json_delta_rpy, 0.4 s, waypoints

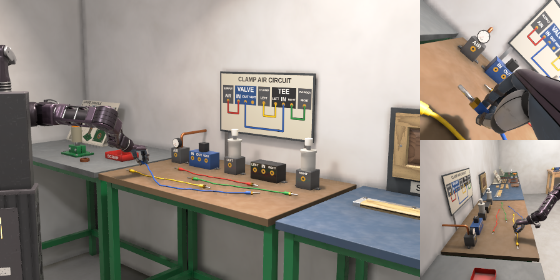R 206 -573 65, 19 -31 -93, 49 -79 37, 7, tips 14 27 105, 18 48 107, 3 45 105, -11 41 103, -24 41 92. Base. Camera -2137 -437 549, 97 -19 -16, -19 -98 0

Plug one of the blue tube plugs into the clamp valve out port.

{"arm": {"position": {"x": -0.8, "y": -0.8, "z": -0.2}, "rotation": {"roll": 0.0, "pitch": -0.1, "yaw": 0.0}, "grip": 0.00, "thumb": {"thumb_x": 1.4, "thumb_y": 23.6, "thumb_z": -9.3}, "index": {"index_x": -0.9, "index_y": -14.8, "index_z": -5.7}, "middle": {"middle_x": 0.1, "middle_y": -5.0, "middle_z": -2.6}, "ring": {"ring_x": 0.1, "ring_y": -2.1, "ring_z": -1.3}, "little": {"little_x": 0.1, "little_y": 0.9, "little_z": 0.0}}, "base": {"forward": 75.2, "left": -76.5, "turn_left": -5.8}}
